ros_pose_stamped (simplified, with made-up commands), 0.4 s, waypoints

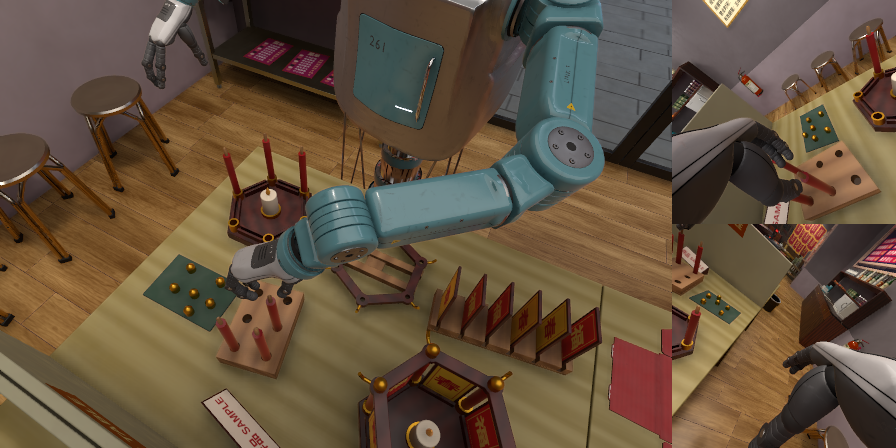R 400 -380 1035, 0 0 -100, 100 0 0, 96, tips 15 -12 123, 24 105 124, 6 106 125. L 627 139 987, 0 0 -100, -61 79 0, 28, tips 15 -26 124, 24 -68 125, 6 -68 125. Base. Camera 762 377 1500, -47 -38 -80, -66 75 3
right_pose: {position: {x: 0.4001, y: -0.3801, z: 1.0351}, orientation: {x: -0.707, y: -0.707, z: 0.000, w: 0.000}}
right_gripper: {position: 0.0960}
right_thumb: {thumb_x: 0.0151, thumb_y: -0.0120, thumb_z: 0.1231}
right_index: {index_x: 0.0240, index_y: 0.1054, index_z: 0.1243}
right_middle: {middle_x: 0.0062, middle_y: 0.1063, middle_z: 0.1253}
left_pose: {position: {x: 0.6275, y: 0.1395, z: 0.9871}, orientation: {x: -0.323, y: 0.946, z: -0.002, w: 0.002}}
left_gripper: {position: 0.0276}
left_thumb: {thumb_x: 0.0148, thumb_y: -0.0257, thumb_z: 0.1241}
left_index: {index_x: 0.0240, index_y: -0.0683, index_z: 0.1252}
left_middle: {middle_x: 0.0062, middle_y: -0.0683, middle_z: 0.1252}
base: {forward: 0.0000, left: 0.0000, turn_left: 0.000}

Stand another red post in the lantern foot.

right_index: {index_x: 0.0241, index_y: 0.1055, index_z: 0.1243}
right_middle: {middle_x: 0.0061, middle_y: 0.1063, middle_z: 0.1253}
left_pose: {position: {x: 0.6279, y: 0.1397, z: 0.9287}, orientation: {x: -0.323, y: 0.946, z: 0.002, w: -0.001}}
left_gripper: {position: 0.0284}
left_thumb: {thumb_x: 0.0149, thumb_y: -0.0259, thumb_z: 0.1242}
left_index: {index_x: 0.0238, index_y: -0.0690, index_z: 0.1256}
left_middle: {middle_x: 0.0063, middle_y: -0.0684, middle_z: 0.1252}
